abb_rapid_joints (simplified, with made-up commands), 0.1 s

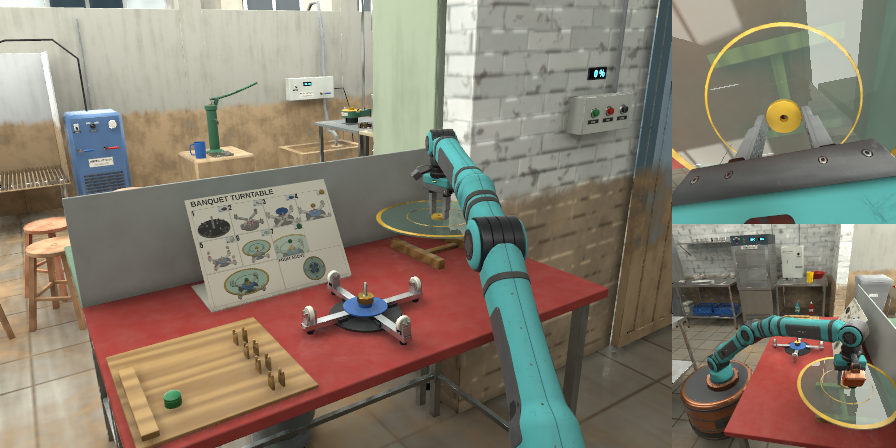R joints 16 46 34 0 100 60, 1018 -271 131, 0 0 -100, 97 25 0, 48. Camera -443 540 626, 91 -29 -30, -31 -95 -3
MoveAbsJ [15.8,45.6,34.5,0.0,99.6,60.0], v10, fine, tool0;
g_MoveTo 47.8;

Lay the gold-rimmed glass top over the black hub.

MoveAbsJ [15.5,42.2,40.0,0.0,97.4,60.3], v300, fine, tool0;
g_MoveTo 30.5;
